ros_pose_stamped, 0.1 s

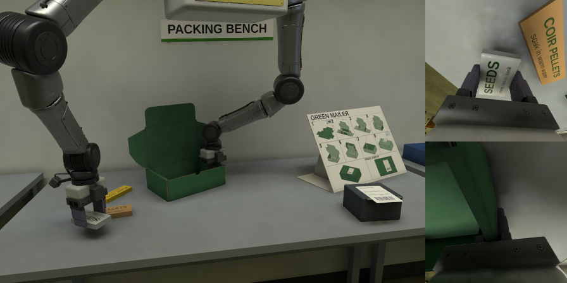R 260 -70 831, 0 0 -100, 20 -98 0, 9. L 46 409 854, -1 0 -100, 63 -77 0, 57. Base. Camera -803 417 1245, 88 -40 -24, -42 -91 -3
right_pose: {position: {x: 0.2605, y: -0.0705, z: 0.8311}, orientation: {x: -0.995, y: -0.102, z: 0.000, w: 0.002}}
right_gripper: {position: 0.0095}
left_pose: {position: {x: 0.0461, y: 0.4089, z: 0.8537}, orientation: {x: -0.942, y: -0.337, z: 0.003, w: 0.001}}
left_gripper: {position: 0.0574}
base: {forward: 0.0000, left: 0.0000, turn_left: 0.000}

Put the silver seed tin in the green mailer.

right_pose: {position: {x: 0.2607, y: -0.0700, z: 0.8311}, orientation: {x: -0.995, y: -0.102, z: 0.000, w: 0.001}}
right_gripper: {position: 0.0085}
left_pose: {position: {x: 0.0637, y: 0.4010, z: 0.8922}, orientation: {x: -0.959, y: -0.283, z: -0.001, w: 0.000}}
left_gripper: {position: 0.0533}
